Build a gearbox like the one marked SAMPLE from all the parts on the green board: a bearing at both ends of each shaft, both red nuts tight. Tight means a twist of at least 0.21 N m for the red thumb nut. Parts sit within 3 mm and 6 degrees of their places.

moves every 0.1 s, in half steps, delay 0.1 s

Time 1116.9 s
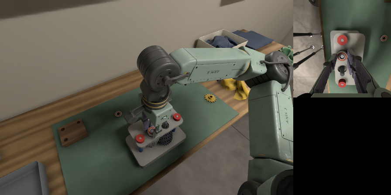C549 R507606312500600500446500584030e591566337

R500510500
R500508500
R500504500
hold
hold
R500500500500500500514
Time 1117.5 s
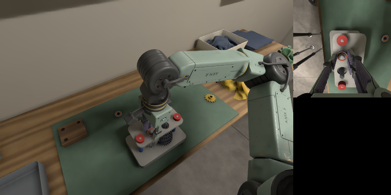C549 R507607312500600500446500584030e591567338

R500500500500500500507
hold
hold
R500498500
R500490500
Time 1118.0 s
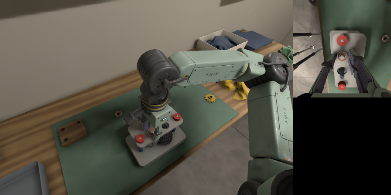C549 R507607312500600500446500584037e591567338

R498480501500500500507
R487468512
R471462529
R452476550
R437498569
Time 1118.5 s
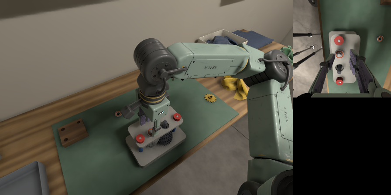C549 R503600316500600500446500584044e586564338

R428518578
R425530580
R427540576
R429548575
R430554574
